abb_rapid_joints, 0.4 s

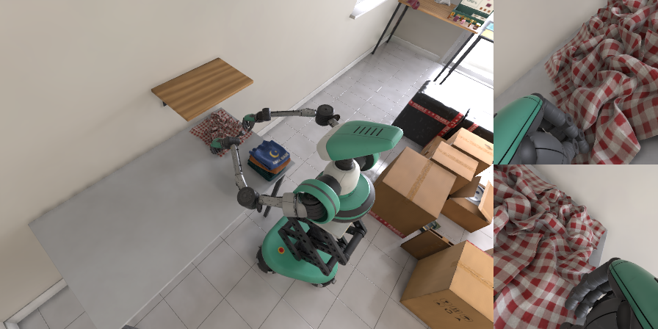R joints 100 26 -97 69 59 -54 55, 714 -105 23, 3 1 -100, 100 1 3, 13, tips 15 31 125, 22 59 125, 4 58 125, -12 58 122, -28 61 109. L joints 73 27 -55 74 36 -68 39, 706 151 13, 2 -1 -100, -100 -1 -2, 0, tips 15 -59 116, 22 -48 123, 4 -52 123, -12 -50 121, -27 -52 109. Torso joints 164. Base. Camera 22 849 1225, 33 -49 -80, -73 -67 11
T_ROB_R: MoveAbsJ [99.6,26.1,-97.5,69.4,58.9,-54.1,55.4], vmax, fine, tool0;
T_ROB_R: g_MoveTo 12.9;
T_ROB_R: Set_thumb [15.1,30.8,125.1];
T_ROB_R: Set_index [21.6,59.5,125.2];
T_ROB_R: Set_middle [4.0,57.9,125.1];
T_ROB_R: Set_ring [-12.3,58.5,121.5];
T_ROB_R: Set_little [-27.8,60.5,109.1];
T_ROB_L: MoveAbsJ [72.7,27.5,-55.4,73.7,35.8,-68.2,38.7], vmax, fine, tool0;
T_ROB_L: g_MoveTo 0.0;
T_ROB_L: Set_thumb [14.6,-59.0,116.3];
T_ROB_L: Set_index [21.8,-48.0,122.8];
T_ROB_L: Set_middle [4.3,-51.8,123.2];
T_ROB_L: Set_ring [-12.4,-50.0,121.5];
T_ROB_L: Set_little [-27.3,-52.0,109.3];
Set_torso [163.6];
Set_base [0.0,0.0,0.0];

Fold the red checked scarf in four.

T_ROB_R: MoveAbsJ [99.7,27.7,-97.8,72.5,55.8,-53.6,58.4], vmax, fine, tool0;
T_ROB_R: g_MoveTo 20.2;
T_ROB_R: Set_thumb [15.2,28.8,124.3];
T_ROB_R: Set_index [20.9,65.4,125.6];
T_ROB_R: Set_middle [4.0,64.4,125.5];
T_ROB_R: Set_ring [-12.4,65.9,121.5];
T_ROB_R: Set_little [-27.9,67.5,109.1];
T_ROB_L: MoveAbsJ [72.7,27.5,-55.4,73.6,35.8,-68.1,38.7], vmax, fine, tool0;
T_ROB_L: Set_thumb [18.4,-70.3,109.5];
T_ROB_L: Set_index [19.7,-37.3,117.6];
T_ROB_L: Set_middle [4.5,-45.6,121.0];
T_ROB_L: Set_ring [-12.4,-49.3,121.5];
T_ROB_L: Set_little [-27.0,-51.8,109.3];
Set_base [-0.1,0.0,0.0];
